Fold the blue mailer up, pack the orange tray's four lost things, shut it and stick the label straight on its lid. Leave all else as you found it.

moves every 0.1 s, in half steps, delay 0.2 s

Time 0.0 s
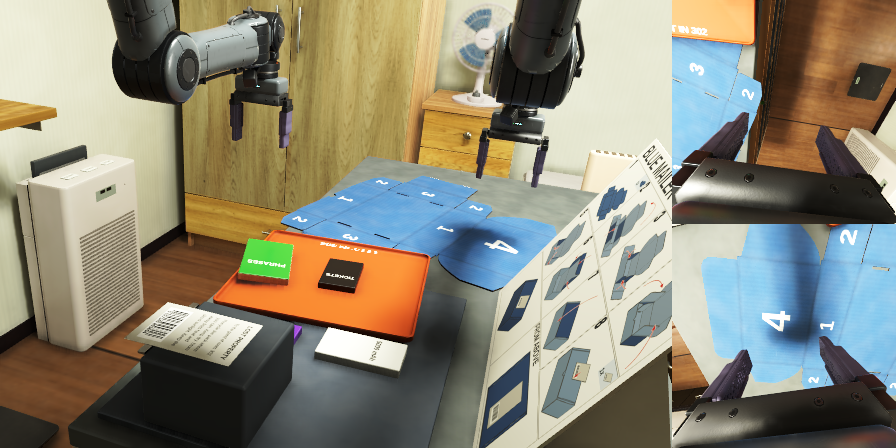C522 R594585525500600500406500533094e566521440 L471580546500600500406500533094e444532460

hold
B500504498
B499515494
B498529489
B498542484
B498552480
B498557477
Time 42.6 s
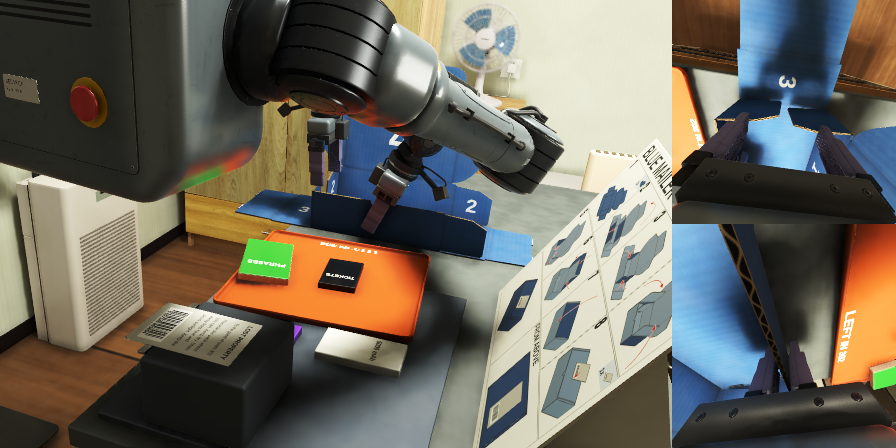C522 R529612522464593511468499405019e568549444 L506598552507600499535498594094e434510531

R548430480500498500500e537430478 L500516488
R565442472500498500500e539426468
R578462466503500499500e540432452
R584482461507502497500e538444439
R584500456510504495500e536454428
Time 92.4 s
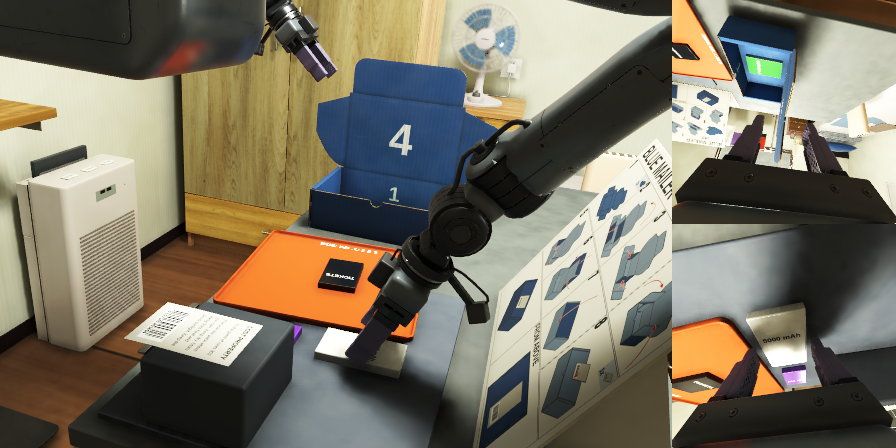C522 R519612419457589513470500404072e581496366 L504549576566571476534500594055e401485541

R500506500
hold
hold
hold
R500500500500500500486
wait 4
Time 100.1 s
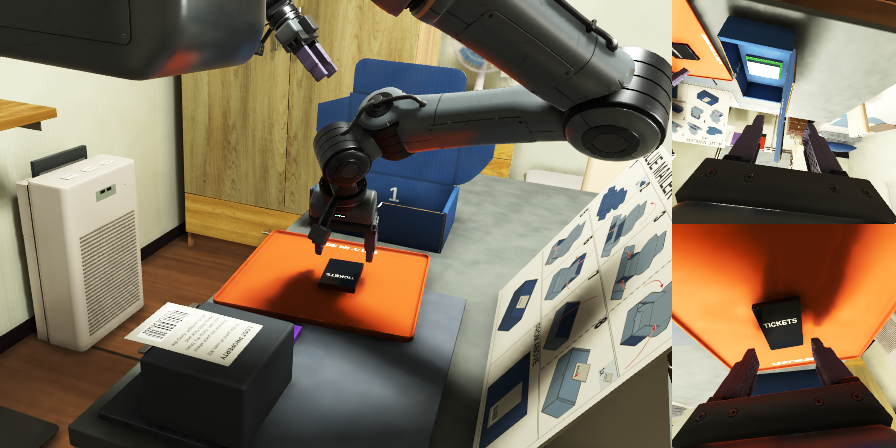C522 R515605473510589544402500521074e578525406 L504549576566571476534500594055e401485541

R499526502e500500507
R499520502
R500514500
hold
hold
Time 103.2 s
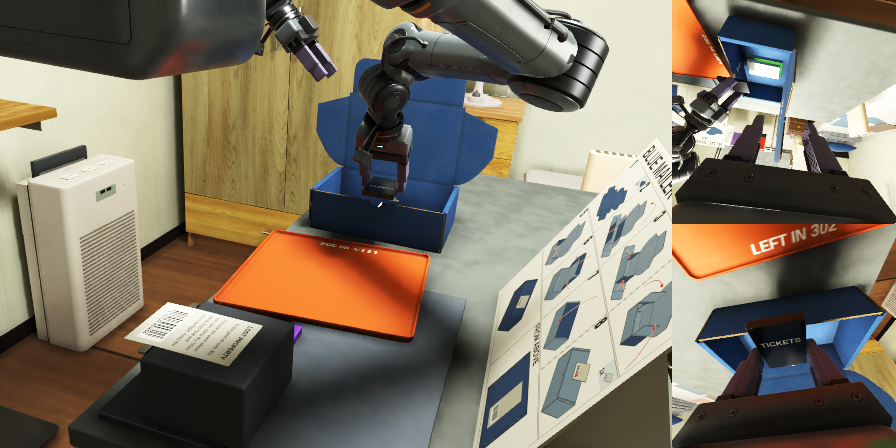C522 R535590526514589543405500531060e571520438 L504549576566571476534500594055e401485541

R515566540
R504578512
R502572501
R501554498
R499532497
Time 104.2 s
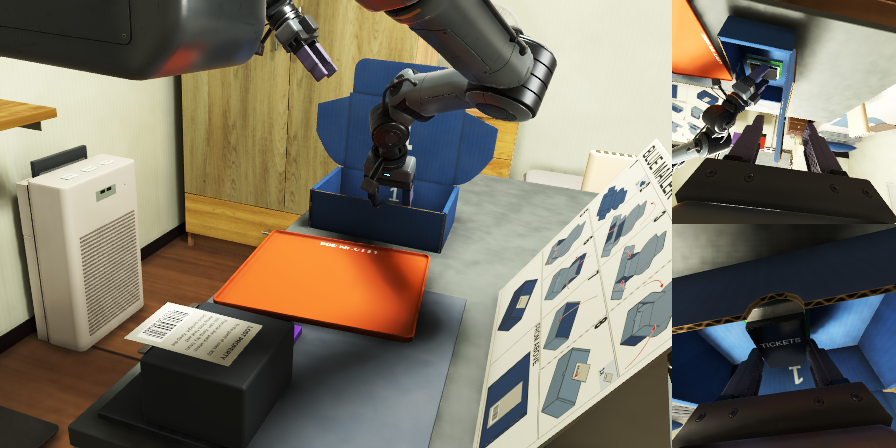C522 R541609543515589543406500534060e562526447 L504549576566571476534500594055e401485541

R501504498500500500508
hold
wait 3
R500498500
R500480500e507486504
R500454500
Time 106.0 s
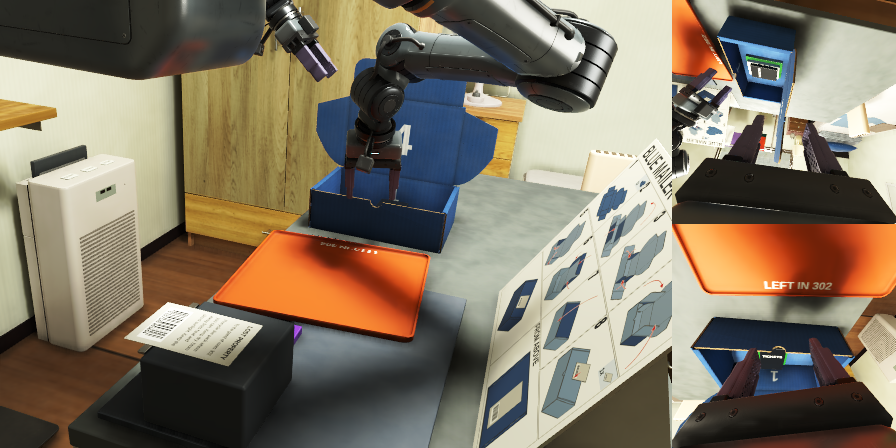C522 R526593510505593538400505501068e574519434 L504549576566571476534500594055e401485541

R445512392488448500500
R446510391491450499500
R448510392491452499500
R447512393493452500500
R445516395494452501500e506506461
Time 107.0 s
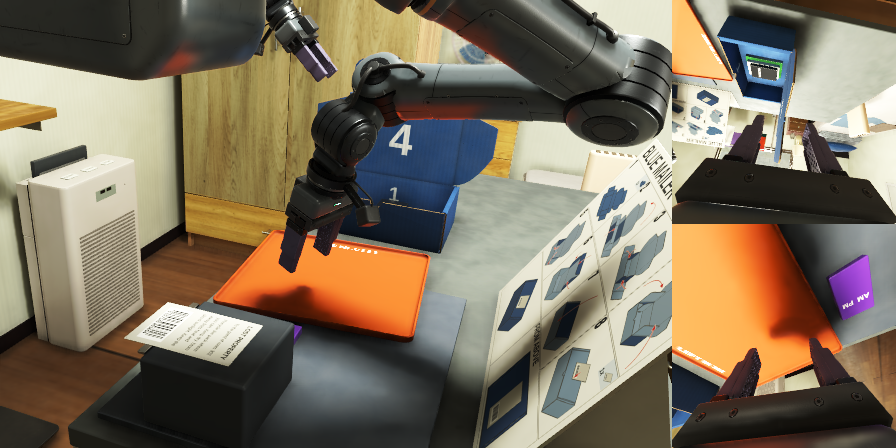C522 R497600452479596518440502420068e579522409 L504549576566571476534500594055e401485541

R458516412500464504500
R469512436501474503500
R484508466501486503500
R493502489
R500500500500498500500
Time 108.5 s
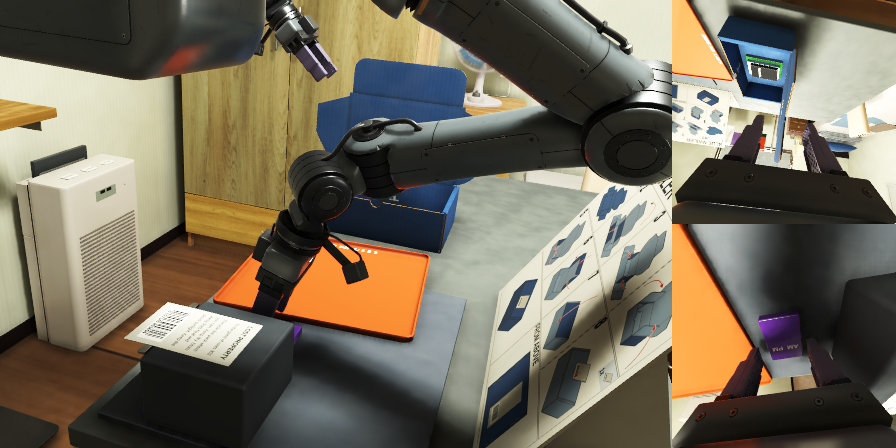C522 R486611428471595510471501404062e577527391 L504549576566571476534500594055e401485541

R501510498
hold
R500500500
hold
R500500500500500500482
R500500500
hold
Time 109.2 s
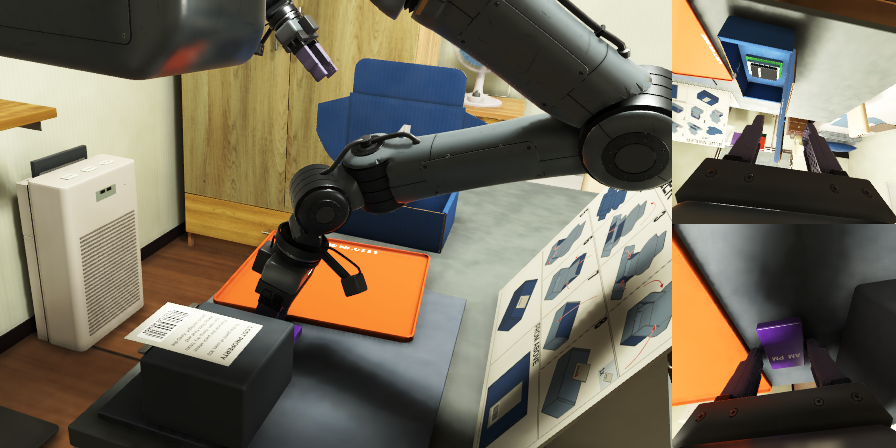C522 R486615428471595510471501404062e577528390 L504549576566571476534500594055e401485541

hold
hold
hold
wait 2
R500476500
R503452507500502500500
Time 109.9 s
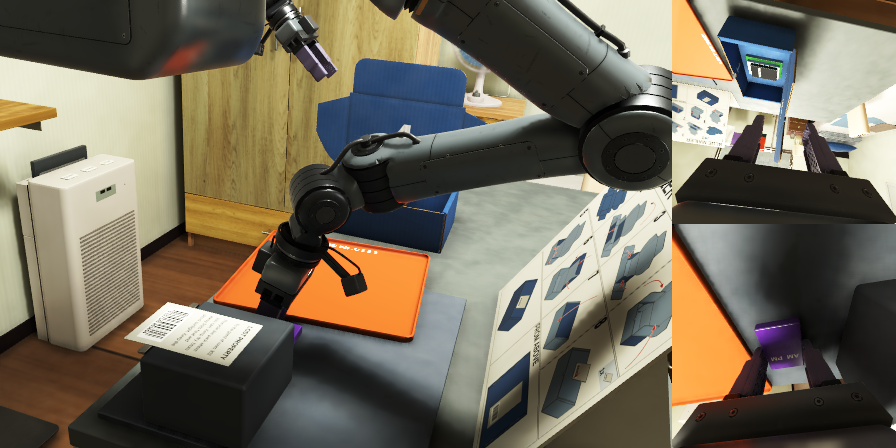C522 R486615428471595510471501404049e577528390 L504549576566571476534500594055e401485541

R520450539498512499500
R539460574498522499500
R549470595498528499500
R552478598498528499500e514478553
R553482600498530499500
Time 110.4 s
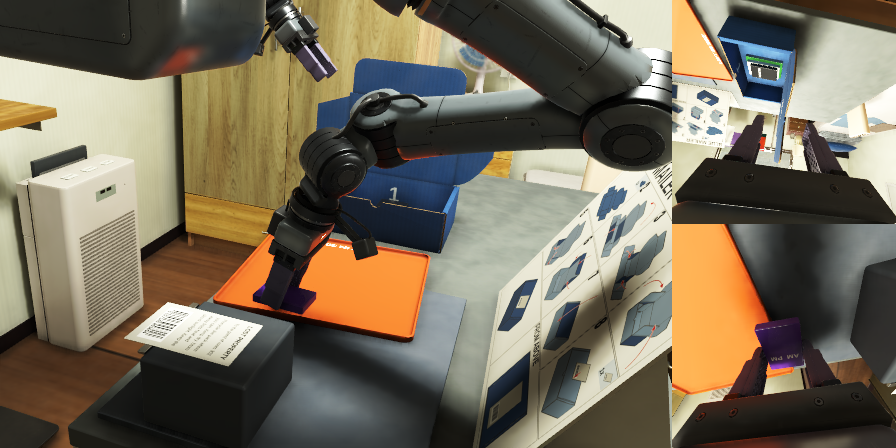C522 R492604439472595513460501408049e579524396 L504549576566571476534500594055e401485541

R555480601499530497500 L502502501
R552480598499530497500 L509510496
R552482598500530500500 L519520493
R553482600500530500500 L530530490499500502500
R553482600499530497500e500484549 L538538488
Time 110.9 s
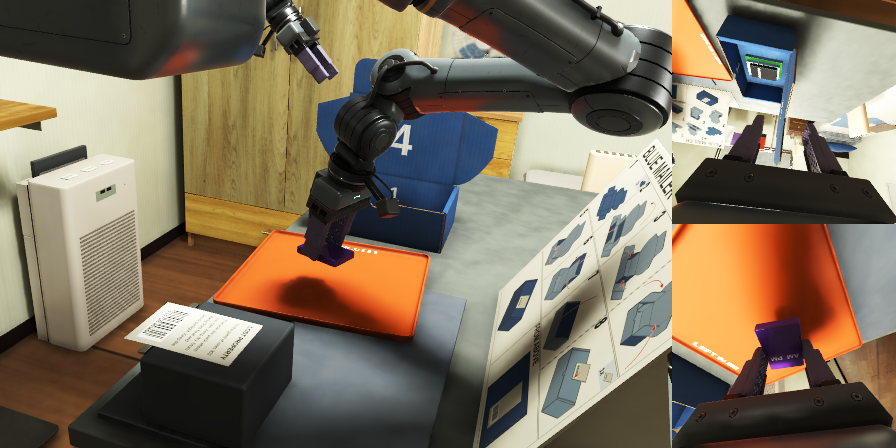C522 R506599466478596519436501423049e581520409 L505550576566571476534500594055e402485541

R553482600499530497500 L543544484497498501500
R553482600498530499500 L542546486
R553482597500528500500 L543544487
R552482598501528498500 L542540489500500500500
R549486602501530498500 L534536488
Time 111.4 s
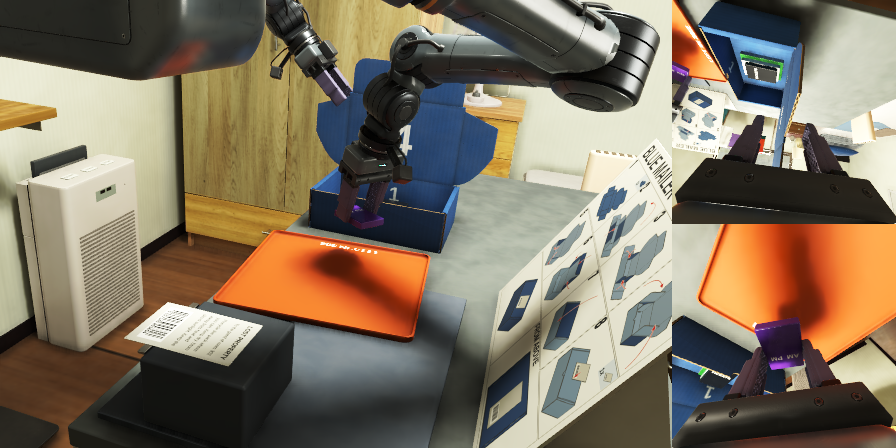C522 R520594494485596523417500445049e579516422 L516561572566571475533502594055e413491539

R546490604500530500500 L524526492
R543492605503530499500e476490561
R540496605504530500500e472490560 L503502499
R540498605504532500500
R538502602504530500500
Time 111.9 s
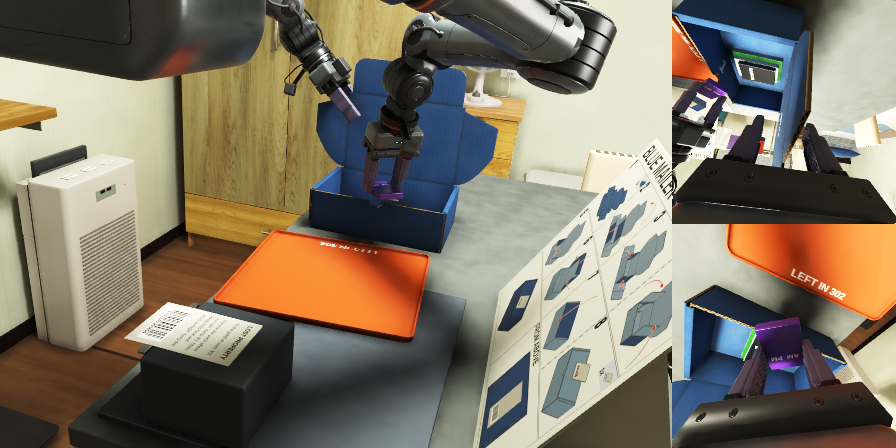C522 R533591522492596527405501470049e574515438 L523568570566571475533502594055e422496536

R530530576504522500500
R519558545503512499500
R507570519501506498500
R500566504
R501548498
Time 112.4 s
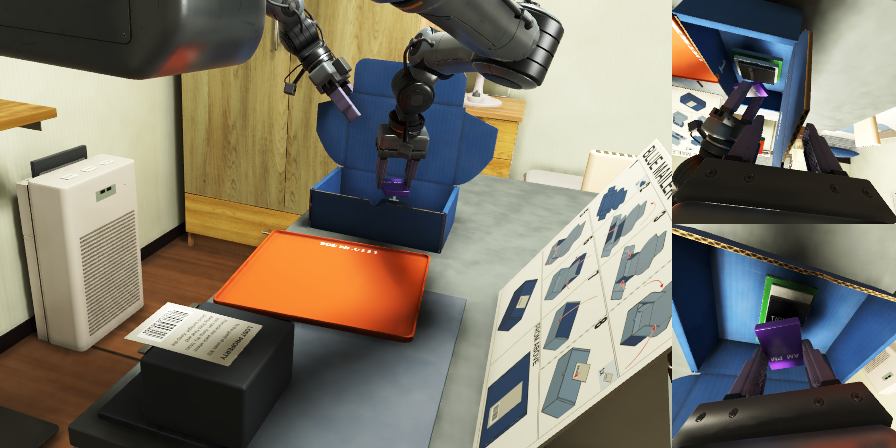C522 R541599543497595531400500490049e564516452 L523568570566571475533502594055e422496536

R502528497
R500510500
R498506499
hold
hold
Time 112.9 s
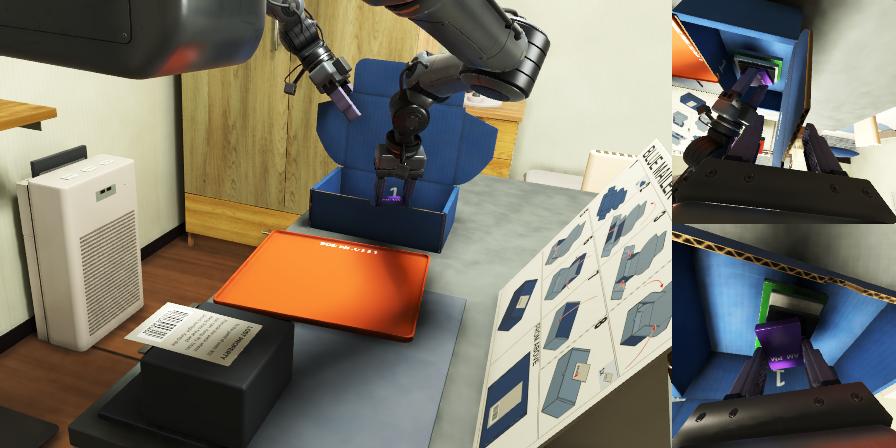C522 R541607543498595531400501491049e560520452 L523568570566571475533502594055e422496536

R498506496
B500498502
R496506495499502502500 L499500497500502500500 B500495504
R495506492 B501493506
R495506492499502502500 L501500498500504500500 B501491508
R495506492499504502500 L500500500499504502500 B501489510
R495506490500504500500 L499500497499504502500 B501488511
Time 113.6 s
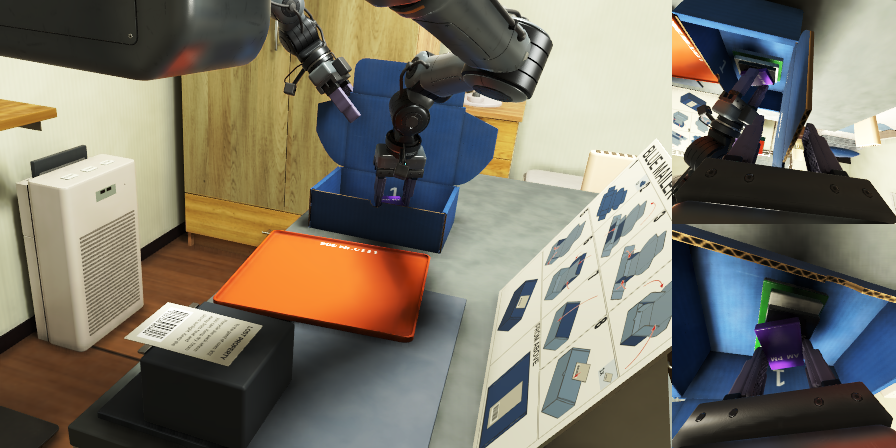C522 R541607543498595531400501491049e562521453 L523568570566571475533502594055e423496535

R495506490500504500500 L500502496500506500500 B501487512
R493506489499506502500 L500502496500506500500 B501486512
R493506489499506502500 L500500496500506500500 B501485513
R495506490500506500500 L499500497500506500500 B501485514
R495506490500506500500 B501485514
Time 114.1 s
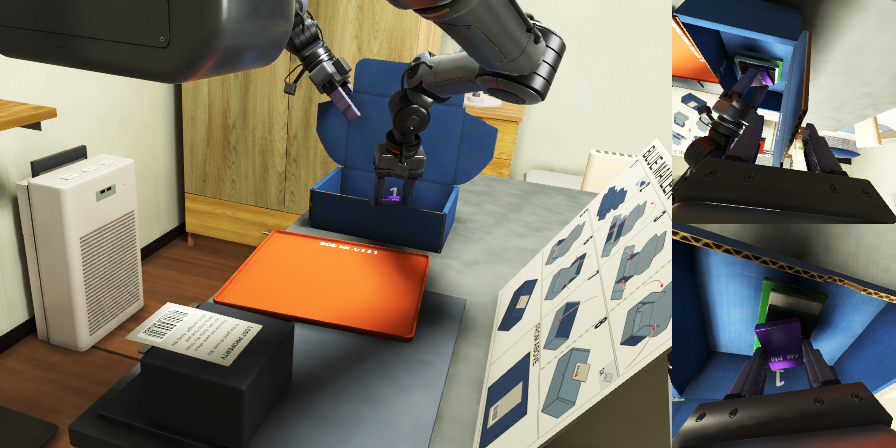C522 R541607543498595531400501491049e567522454 L523568570565571474534503594055e428496530

R494506491499504502500 L500500496500504500500 B501485513
R494506491499504502500 L499500497500506500500 B501486512
R494506491500504500500e504500498 L499502497500506500500 B501487511
R495506490500504500500e504498498 L500502496500504500500 B501489510
B501491508
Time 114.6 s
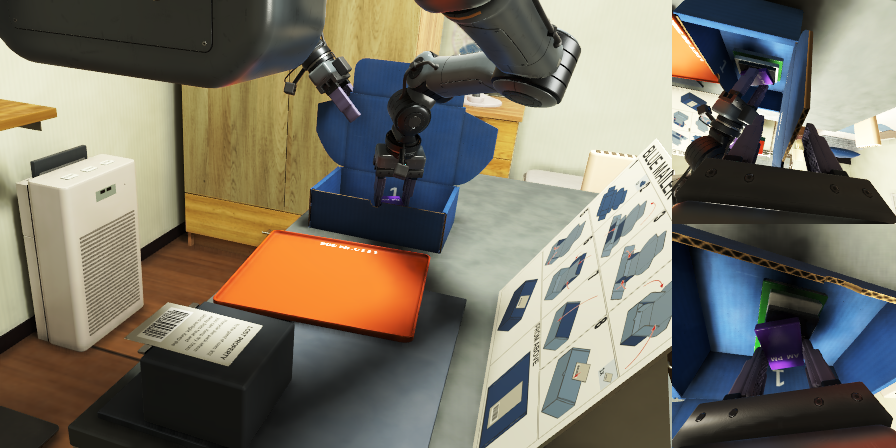C522 R541607543498595531400501491049e573522456 L523568570566571475534502594055e432495525

R497506493499502502500 L499500497500502500500 B501493506
R496506495 B501495505
L500500500500502500500 B500497503
hold
R498506496
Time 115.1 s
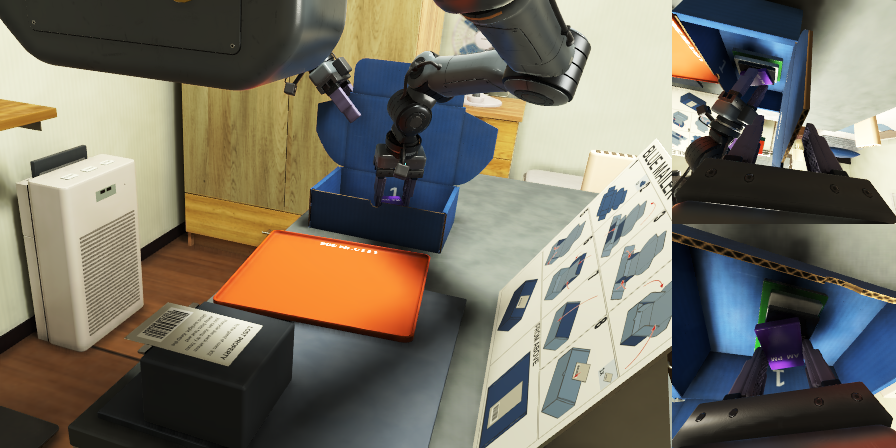C522 R541607543498595531400501491049e577522458 L523568570566571475533502594055e435495523

L498500499
hold
hold
R498500499500500500500
hold
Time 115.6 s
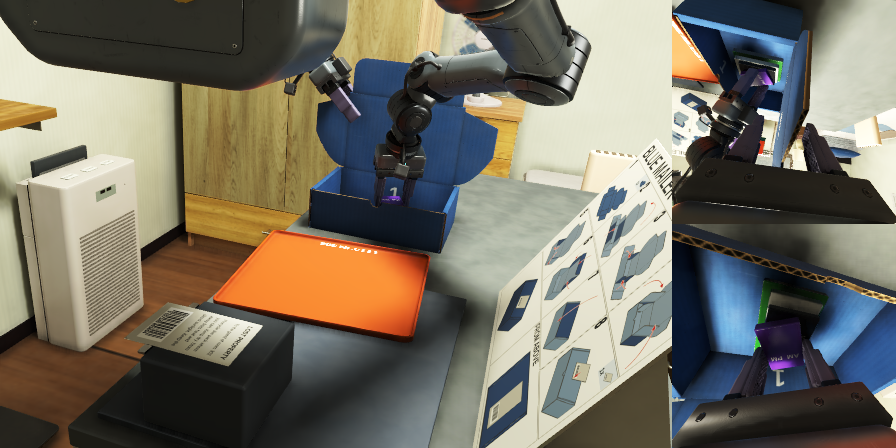C522 R541607543498595531400501491049e577522458 L523568570566571475534502594055e435495522

hold
hold
R500500500500500500510 L500500500500500500460
R500500500500500500508 L500500500500500500460
L500500500500500500460
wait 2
L500500500500500500460
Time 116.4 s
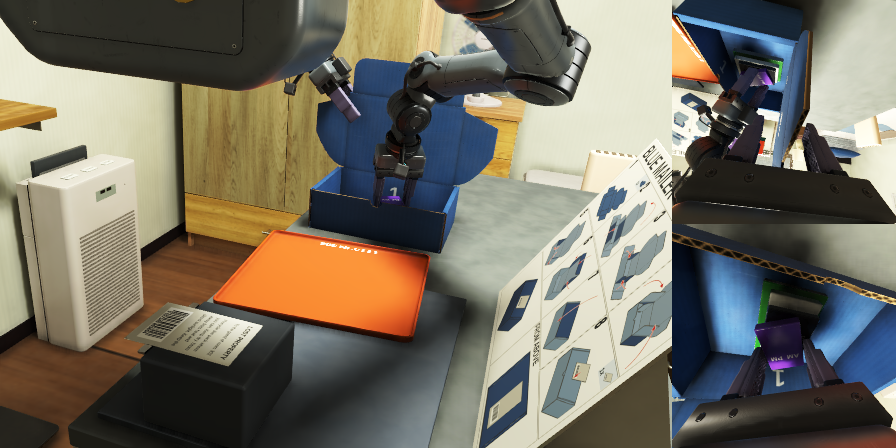C522 R541607543498595531400501491059e577522458 L523568570566571475534502594051e435495522

L500500500500500500471
hold
hold
hold
hold
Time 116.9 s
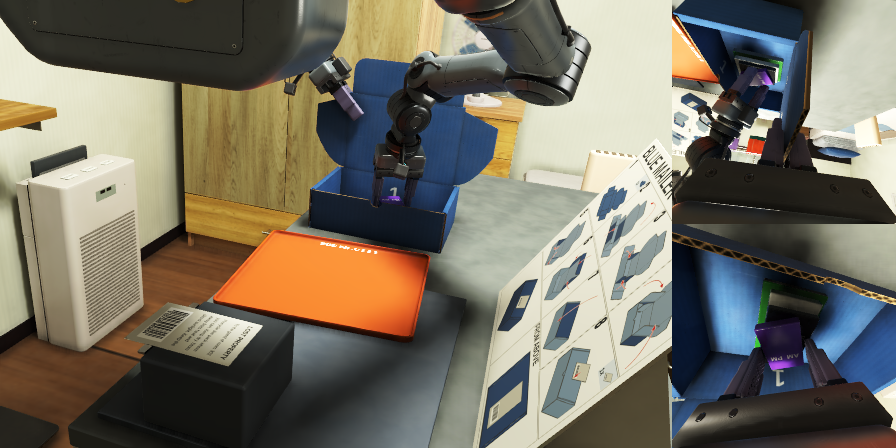C522 R541607543498595531400501491057e577522458 L523568570566571475534502594008e435495522

R500486500
R500462500
R508434491504490500500
R522414476508476503500
R536408461512464503500
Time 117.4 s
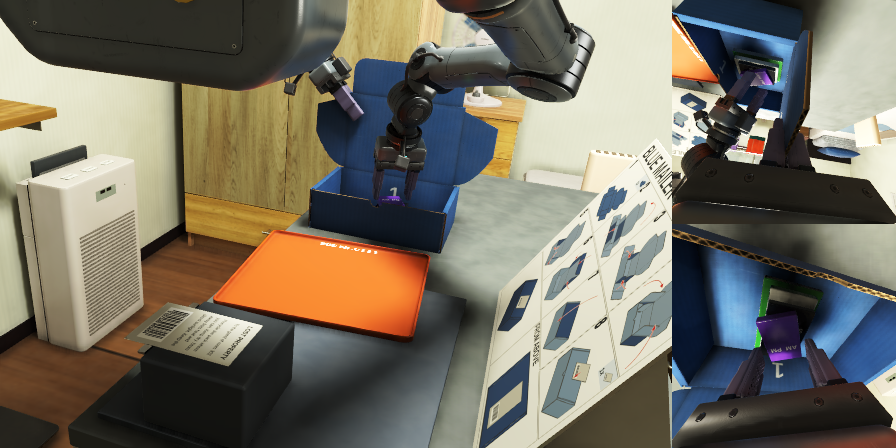C522 R541601543497595532401501490057e578521458 L523568570566571475534502594007e435495522

R544408457515456502500
R553414457518454502500
R562420466519452503500e563454414
R572424472522452502500 L499502494504500498500
R579428479523454500500 L496502488513500494500
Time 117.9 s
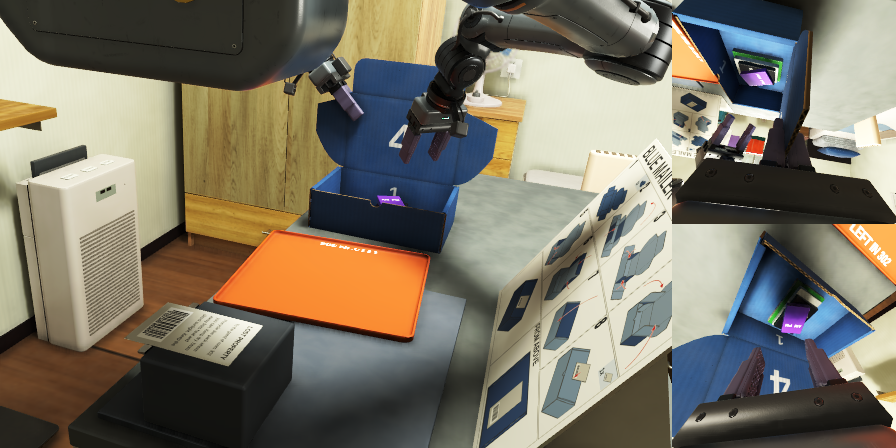C522 R552577533482590541411503455057e596511441 L523568570566571475534502594007e435495522

R583436488524456499500 L491504478521500492500
R589442497527458498500 L488506471528500489500
R591454512529458499500 L488506474528500489500
R589470532530460498500 L491506478522500491500
R582484554531462496500 L494504487514500492500
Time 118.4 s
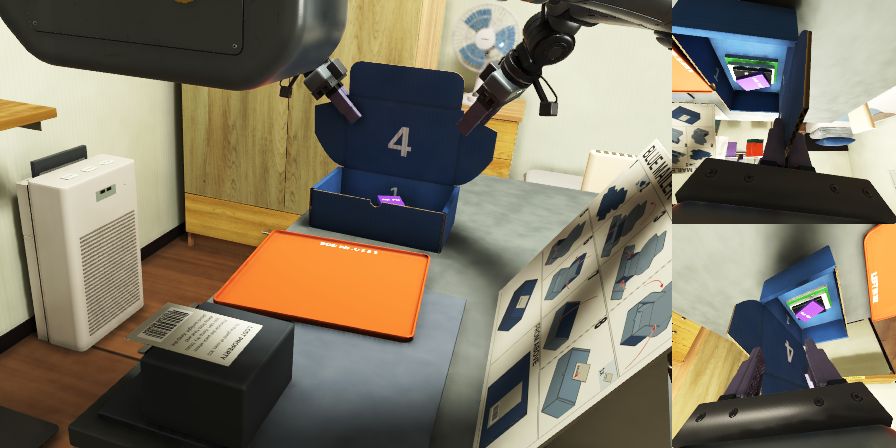C522 R575559529463579549437518424057e607501422 L521568565570570488533483593007e418496526

R572498566531464496500
R558512569529468495500e469488587
R541530563524476496500e461490592 L500502500
R519542545515484498500
R492554521
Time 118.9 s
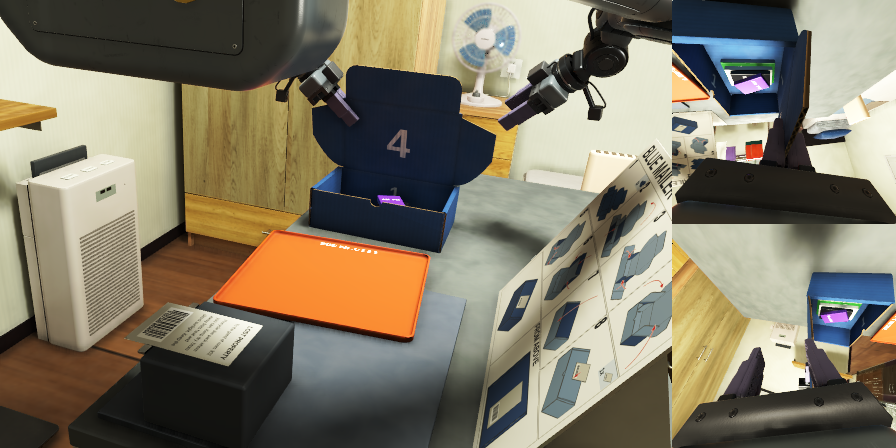C522 R595557545447565554466542416057e603498435 L520569563572569494532475591007e409498526

R475550494496500500500
R470534472489502503500
R468518461485500505500
R462514462485500505500
R453512473488500504500
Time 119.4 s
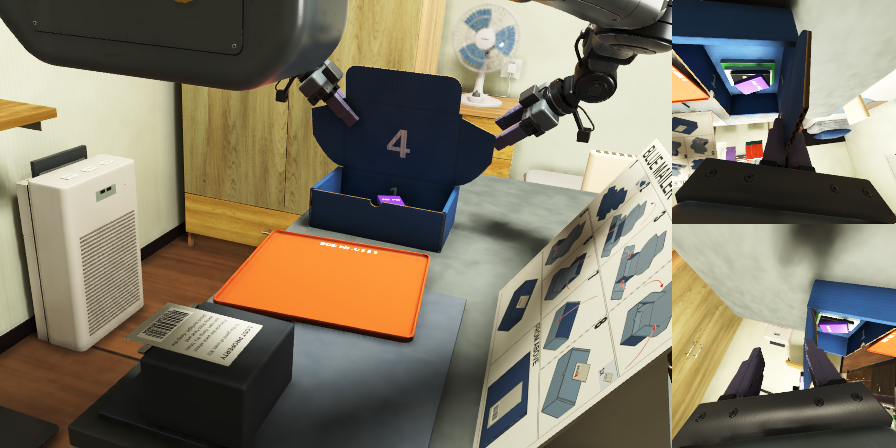C522 R591568546444565551469541414057e598502443 L520569562572569494532474591007e409498526

R447512483
R445506494
R445504505499500502500
R445500515
R445496520
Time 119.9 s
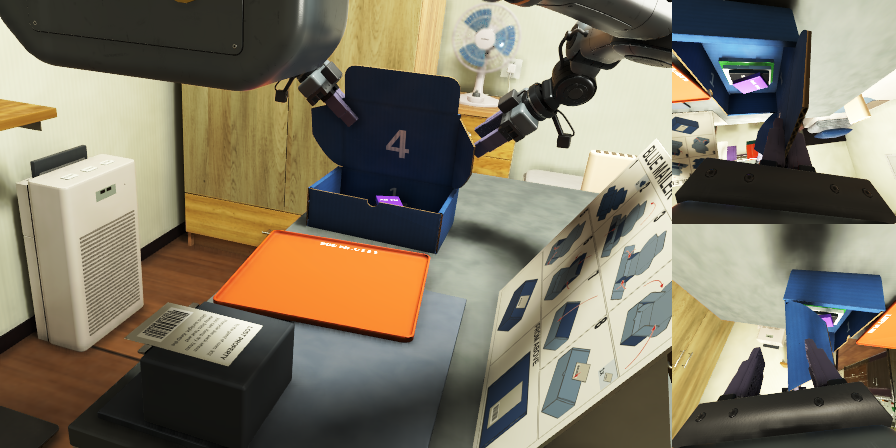C522 R579571540443568546469535411057e601504436 L520569563572569493533474591007e409498526

R452492520
R462494516
R476496511
R490500505
hold
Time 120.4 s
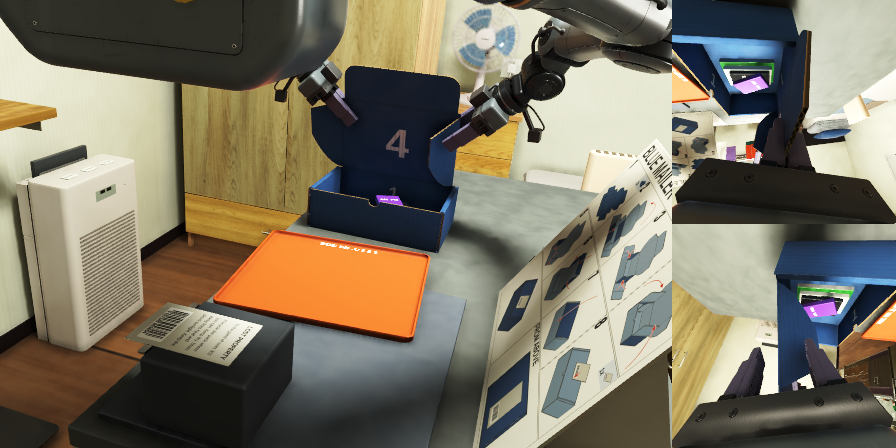C522 R567570544443568546469534411057e599507438 L519569563572569494532474591007e409498526

hold
R500500500
L500500500500500500500
hold
hold
hold
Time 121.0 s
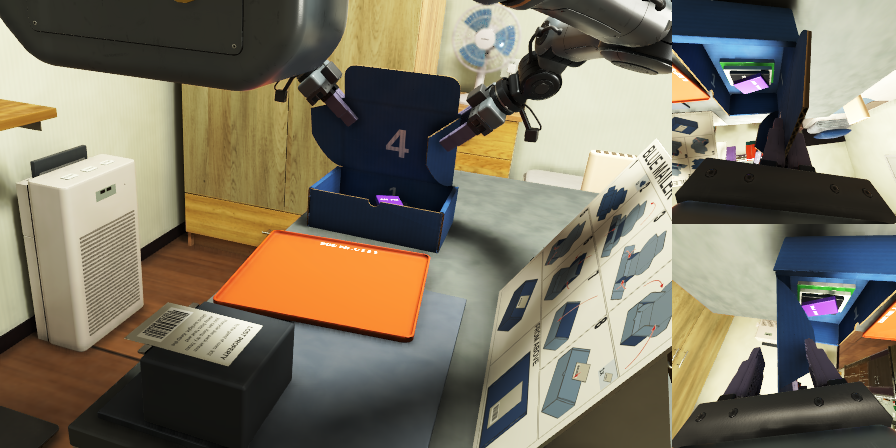C522 R566570545442567546469534411057e599507438 L519569563572569494532475591007e409498526

L500500500500500500500
hold
hold
hold
R500500500500500500460 L500500500501500498540
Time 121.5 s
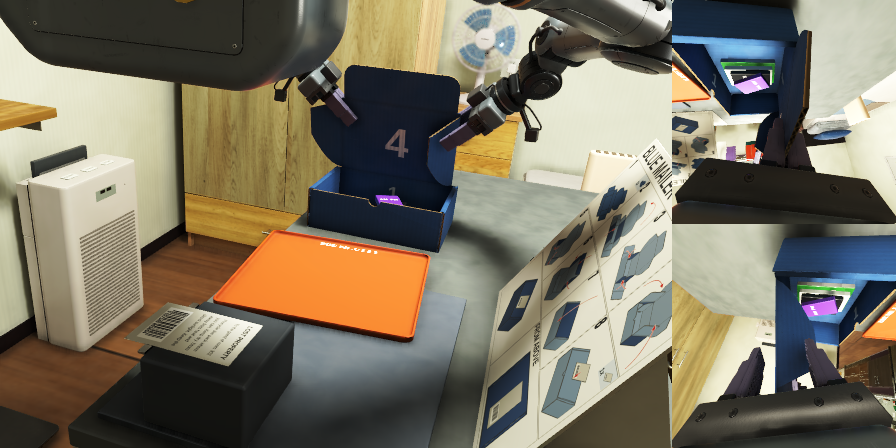C522 R566570545442567546469534411057e599507438 L519569563572569493532475591007e409498526

R500500500500500500460 L500500500501500498540
R500500500500500500460 L501500498500500500540
L503500499500502500540
R499500502502500501460 L503500499501502498540
R500502500500500500490 L499500502501500498530
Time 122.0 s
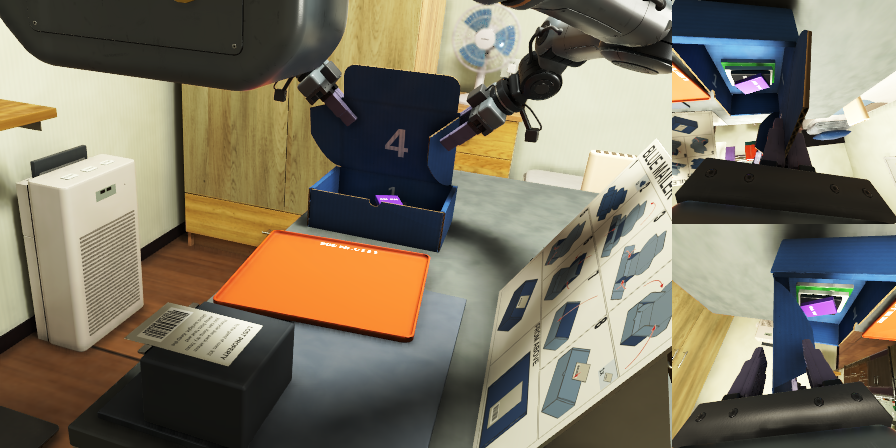C522 R566570544442568546469534411044e599507438 L519569563572569493532476592011e409498526

R498504499500502500491
R498502499500502500491
R498502499500500500494
R501500503
R500502500500500500483
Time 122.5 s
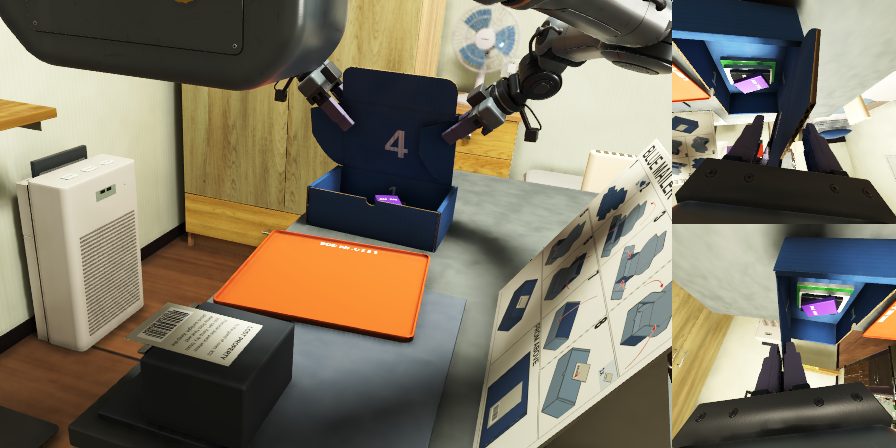C522 R566570544442567546469534411009e599507438 L519569563572569493533475591055e409498526

hold
R501500503502502501500
R499498506493504503500
R496496510487506506500 L497498501
R496496510490504505500 L485486502503500499500
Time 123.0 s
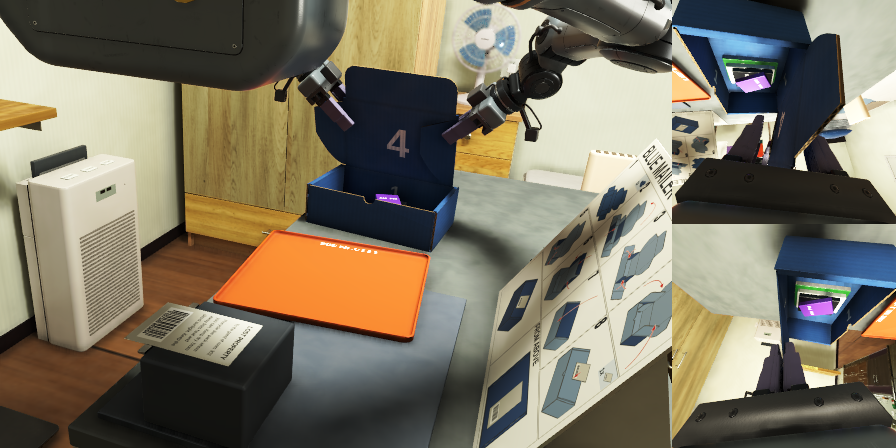C522 R566570545442568546469533411008e599507439 L519569563572569493533475591055e409498526

L469472504
L448456512501502498500
L432448526501502498500
L423456548506502499500
L427472563507502497500
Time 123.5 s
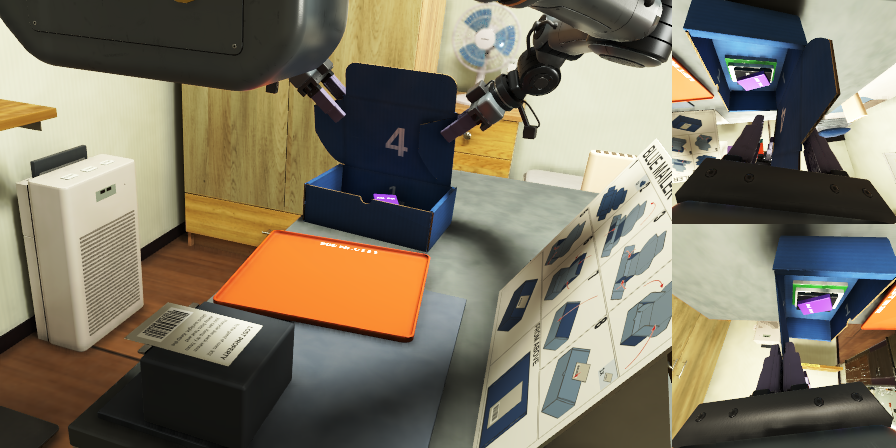C522 R565569546441569542466525410007e597506443 L513563564573568494533473591055e402495526

L450492580507500497500
L475510588507500497500
L505528574506500499500
L521542549506500499500
L526546511
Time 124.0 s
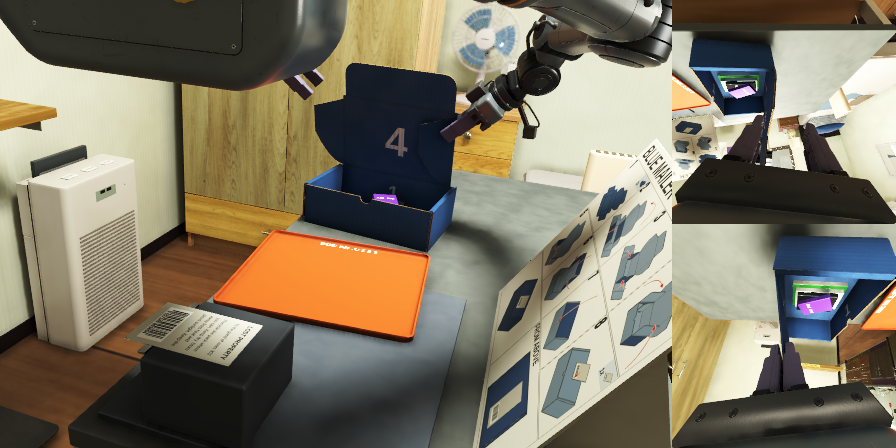C522 R565569546441569542466525410007e597506443 L497557583574567497533467589055e398491526

L519540481
L503530464
L493520455e453504496
L491514450
L497514448
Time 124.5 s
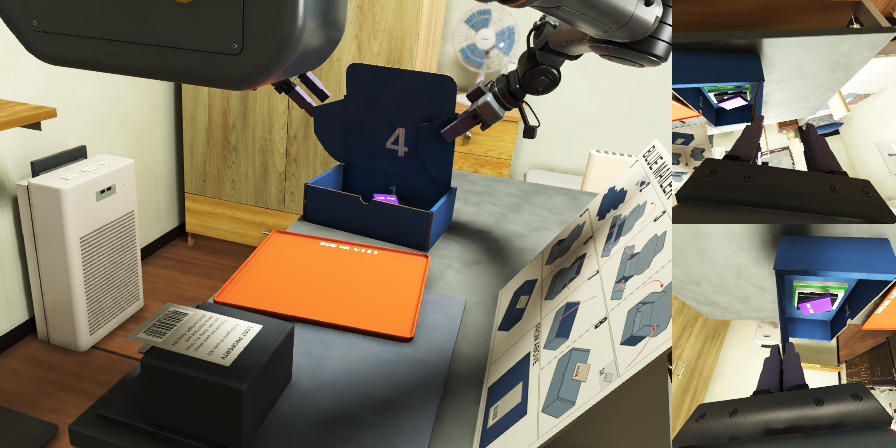C522 R565569546441569542466526410007e597506443 L501568585575566499533465588055e404497526

L507514448
L516512451
R500498500501498498500 L525510457
R502498501499494497500 L533510462
R502500501499492497500 L544506468
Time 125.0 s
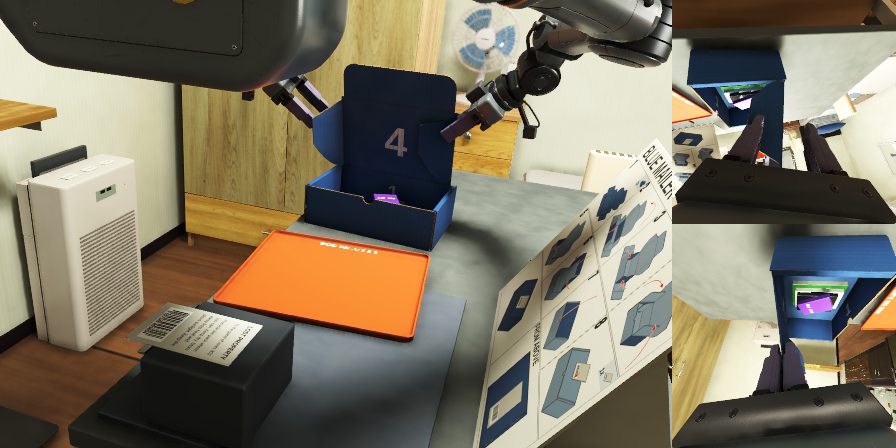C522 R565569546441569542466526409007e597506443 L502571572575567499532465588055e395499524

R500500500499490497500 L545500477
R498502499499488497500 L538496484
R496502500499490497500 L527492491
R497502498499492497500 L514494497
hold
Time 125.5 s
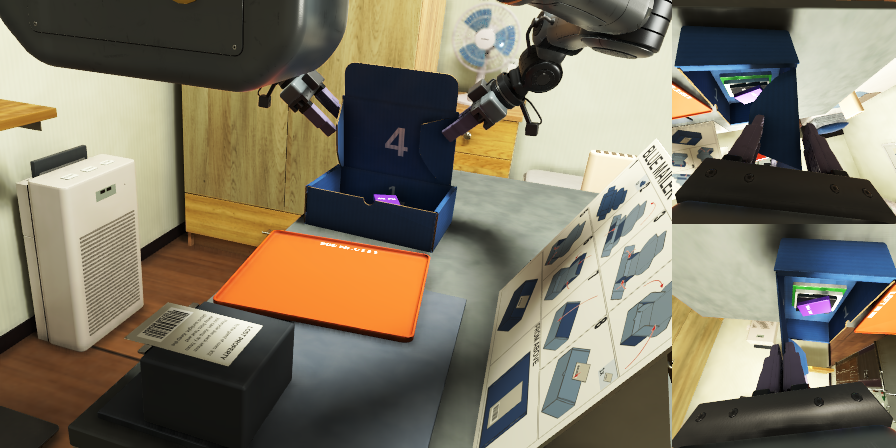C522 R566569546439570537474526407008e595503447 L512572564574567499533465588055e399501525

hold
hold
R496504491505498496500 L501502506496504502483
R496506483514498492500 L500502507494510501500
R496510476521498489500 L497506493507508497500
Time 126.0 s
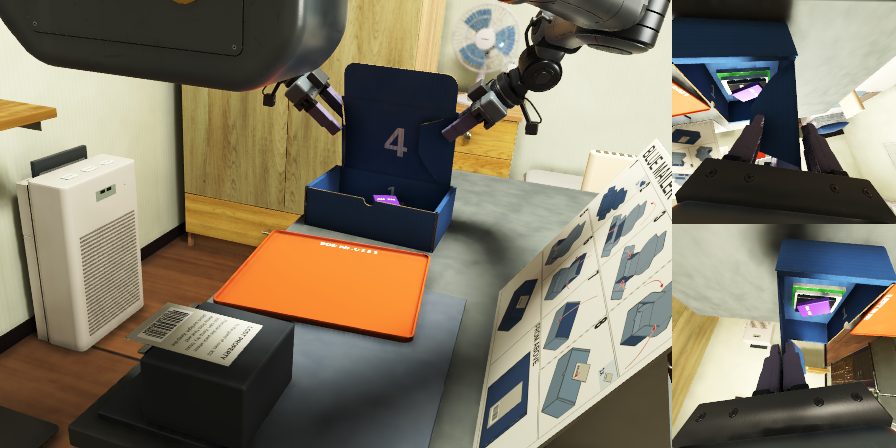C522 R566569546438570536476527407008e594503449 L513571563574567498533466588055e401501525

R495512473525498487500 L494514475520502491500e461510494
R495514471527498486500 L492518467526500488500
R495516471527498486500 L494518468527500486500
R495516473525498487500 L496518472527500486500
R494518475525498487500 L496520476527500486500
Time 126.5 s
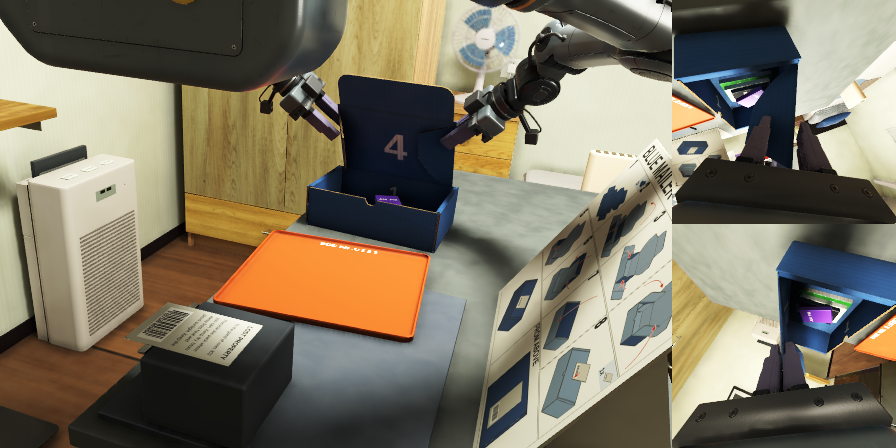C522 R564572539446566551480549415008e602508432 L512574559578563503535452581038e396502524

R494520475526498488500 L496520481526500488500
R492522479525498487500 L494520480526500488500
R492520483522496488500 L495518485524500489500
R494516487515498491500 L495516490517500492500
R497510493508498495500
